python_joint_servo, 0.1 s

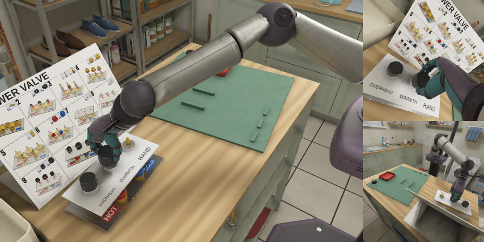R joints -26 69 47 52 98 -58 -107, 620 472 978, 0 0 -100, 100 9 0, 43, tips 14 17 124, 23 75 125, 5 75 125, -10 43 56, -22 41 51. Torso joints 742. Base. Camera 117 830 1577, 45 -62 -64, -81 -59 0
arm.servo_j([-0.462, 1.201, 0.815, 0.899, 1.711, -1.010, -1.861])
arm.gripper.move(0.043)
arm.move_thumb(0.014, 0.017, 0.124)
arm.move_index(0.023, 0.075, 0.125)
arm.move_middle(0.005, 0.075, 0.125)
arm.move_ring(-0.010, 0.043, 0.056)
arm.move_little(-0.022, 0.041, 0.051)
torso.move(0.742)
base.move(0.000, 0.000, 0.000)

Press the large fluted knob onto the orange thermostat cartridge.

arm.servo_j([-0.465, 1.225, 0.802, 0.903, 1.693, -0.988, -1.837])
arm.gripper.move(0.028)
arm.move_thumb(0.017, 0.054, 0.112)
arm.move_index(0.022, 0.055, 0.121)
arm.move_middle(0.006, 0.056, 0.119)
arm.move_little(-0.021, 0.041, 0.051)
